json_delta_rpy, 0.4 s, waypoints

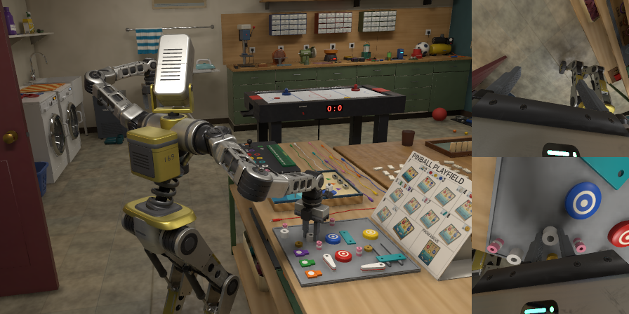R 191 -505 29, 0 0 -100, 0 -100 0, 29. L 294 448 359, 0 0 -100, 0 -100 0, 110. Base. Camera -912 -1145 748, 71 63 -32, 65 -76 -3

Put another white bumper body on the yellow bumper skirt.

{"right": {"position": {"x": 20.1, "y": 12.1, "z": 23.5}, "grip": 0.21}}
